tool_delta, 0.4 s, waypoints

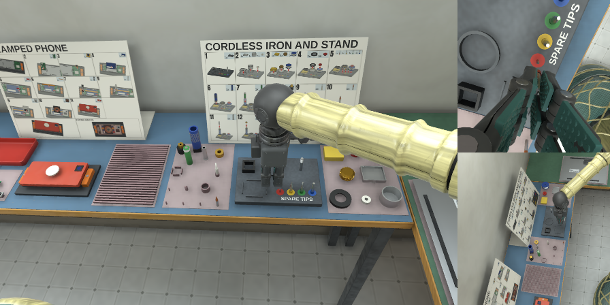R 56 676 517, -1 100 0, -3 0 -100, 6. Camera 755, -5 74 67, 100 7 0

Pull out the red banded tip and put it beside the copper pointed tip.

R374527484499500445495
